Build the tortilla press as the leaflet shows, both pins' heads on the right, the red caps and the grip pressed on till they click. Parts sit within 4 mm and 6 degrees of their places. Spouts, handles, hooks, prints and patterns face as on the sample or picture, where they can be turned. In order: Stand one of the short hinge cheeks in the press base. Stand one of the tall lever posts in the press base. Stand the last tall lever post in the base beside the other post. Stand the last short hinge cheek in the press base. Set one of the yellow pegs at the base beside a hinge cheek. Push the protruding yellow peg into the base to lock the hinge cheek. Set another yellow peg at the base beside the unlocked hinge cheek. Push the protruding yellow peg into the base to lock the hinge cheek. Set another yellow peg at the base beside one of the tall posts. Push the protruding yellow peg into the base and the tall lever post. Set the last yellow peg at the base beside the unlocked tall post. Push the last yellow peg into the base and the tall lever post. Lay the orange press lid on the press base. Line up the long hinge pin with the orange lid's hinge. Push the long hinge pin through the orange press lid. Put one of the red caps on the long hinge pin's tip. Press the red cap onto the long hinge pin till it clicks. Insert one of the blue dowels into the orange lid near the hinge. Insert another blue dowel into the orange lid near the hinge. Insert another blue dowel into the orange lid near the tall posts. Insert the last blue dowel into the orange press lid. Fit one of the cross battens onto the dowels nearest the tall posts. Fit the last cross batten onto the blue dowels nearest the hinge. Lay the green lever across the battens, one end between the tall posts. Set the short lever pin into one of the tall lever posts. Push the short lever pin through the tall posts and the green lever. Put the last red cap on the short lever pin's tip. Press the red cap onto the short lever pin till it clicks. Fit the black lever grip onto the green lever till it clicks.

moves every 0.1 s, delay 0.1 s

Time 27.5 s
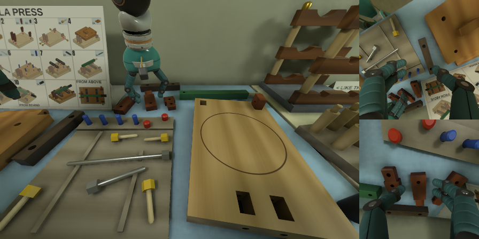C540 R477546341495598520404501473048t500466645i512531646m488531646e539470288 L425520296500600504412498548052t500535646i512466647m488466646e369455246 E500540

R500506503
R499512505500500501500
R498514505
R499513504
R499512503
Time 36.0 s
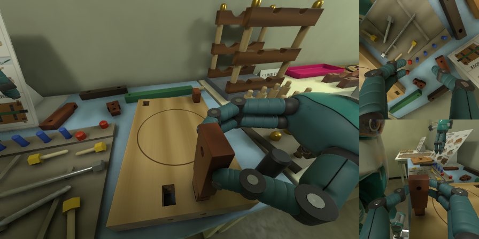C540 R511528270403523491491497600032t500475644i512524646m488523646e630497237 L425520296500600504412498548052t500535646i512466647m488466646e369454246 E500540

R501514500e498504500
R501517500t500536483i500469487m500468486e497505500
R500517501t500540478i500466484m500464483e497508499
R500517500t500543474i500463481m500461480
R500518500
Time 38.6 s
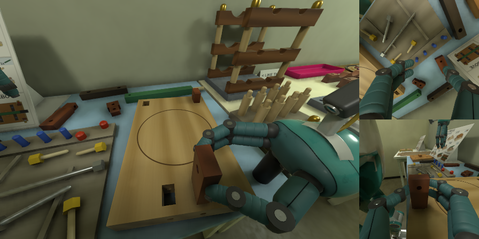C540 R511536270403522492491497600033t500475644i512525646m488524646e628501236 L424522299500600504412498547060t500559646i512483648m488482648e369456248 E500540

R501500501t500497500i500502500m500502500 L487522538503480502500i500505499m500504500
R508497501t500497500i500503500m500503500 L486525541504474502500i500505499m500505499
R516493501t500492500i500507500m500508500 L486527541505471502500i500505499m500505499
R521488502t500492501m500507500 L487531538505473502500i500505499m500505499
R520485501t500495501 L488533533504479501500i500505499m500505499
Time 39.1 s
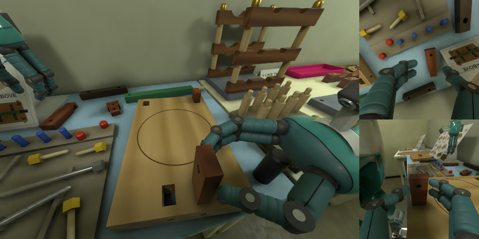C540 R516534270403523492491497600045t500468644i512530646m488530646e631497233 L417534319495599509400494506053t500559646i512490646m488489647e375466258 E500540

R512490501 L492531521503488501500m500504499
R504497500 L496526510502495501500m500503499
L498516503
hold
hold
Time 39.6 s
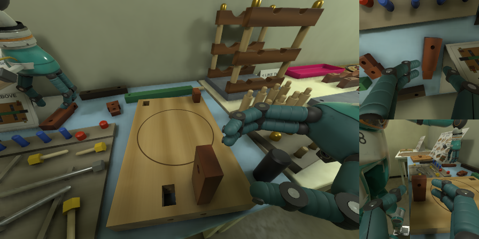C540 R520530271403523491491497600052t500465645i512533646m488533646e633494231 L414547327492599511401493490048t500559646i512494646m488493646e378473261 E500540

hold
hold
hold
L499508499499500500500t500498500
L497515499
L497517500e502505502
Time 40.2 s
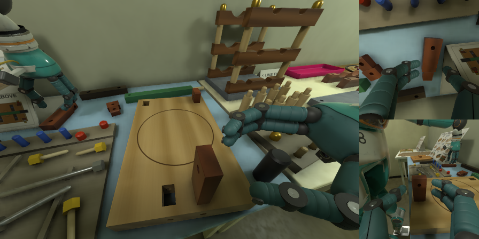C540 R520530270403523491491497600052t500465645i512533646m488533646e633495231 L413550327492599510401493490047t500558646i512494646m488493646e378474261 E500540

L499514502
L500513502
L499513501
L499508500
hold
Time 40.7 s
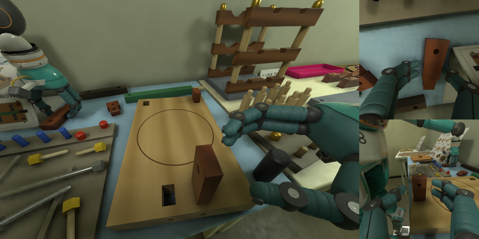C540 R520530270403523491491497600052t500465645i512533646m488533646e633494231 L412556328492599510401493490047t500557646i512494646m488493646e380476262 E500540

hold
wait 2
Lt500480500i500502499m500514489
Li500515489m500515489
Lt500482499m500514489
Lt500478498m500517486
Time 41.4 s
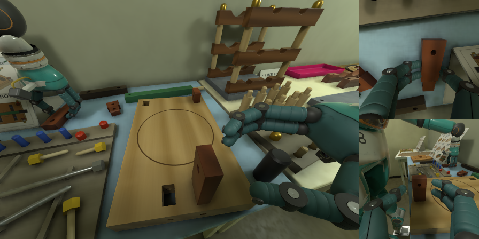C540 R520530270403523491491497600052t500465645i512533646m488533646e633495231 L412557328492599510401493490033t500549646i512499642m488500639e379477262 E500540

Lt500470496m500522482
Li500508495m500525479
hold
hold
hold
L501488500
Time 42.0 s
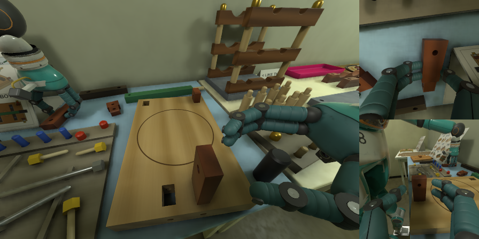C540 R520530270403523491490497600052t500465645i512533646m488533646e633494231 L412556327492599510401493490032t500549646i512499641m488501638e379477262 E500540

L503474498500499499500
L512462492500494493500
L522457484500488486500
R500500500 L530457478500483480500
L536462474498479475500
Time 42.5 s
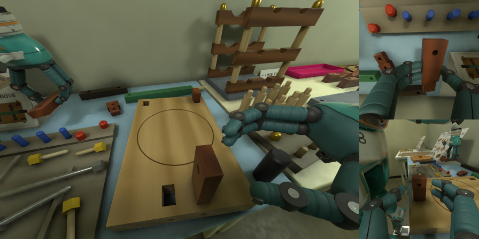C540 R520530271403523491491497600052t500465645i512533646m488533646e633495231 L422537322509599511404511474032t500549646i512499641m488501638e374468255 E500540

L540470471494476471500e484487475
L542478469491474469500
L544486469489474468500
L545493469486476467500
L544498469483478467500
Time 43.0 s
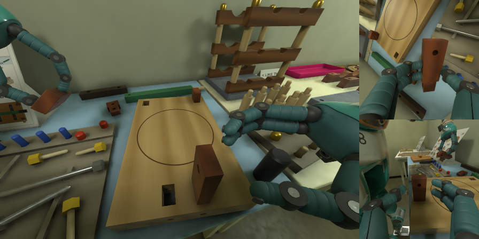C540 R520530271403523491490497600052t500465645i512533646m488533646e633494231 L448526304561579511450549428032t500549646i512499641m488501638e366465242 E500540

L544501470480480467500
L546502470478482467500
L547502469476485467500
L548502467475489469500e504545491
L550502467476492471500e510552492
